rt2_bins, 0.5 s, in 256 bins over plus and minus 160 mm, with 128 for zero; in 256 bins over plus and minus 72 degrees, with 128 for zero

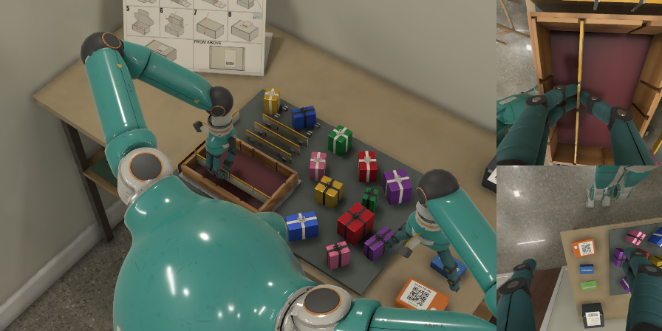R 301 -251 279, 0 0 -100, 0 100 0, 126, tips 0 -75 146, 12 74 147, -12 74 147. L 325 357 52, -7 -3 -100, 99 8 -7, 0, tips 0 7 145, 12 -9 147, -12 -9 146. Base. Camera -485 -653 1620, 42 48 -77, 70 -72 -6

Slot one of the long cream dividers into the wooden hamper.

0 128 128 128 128 128 128 0 128 128 128 128 128 128 128 128 128 145 146 153 129 128 148 225 128 136 128 128 122 128 128 121 128 128 128 128
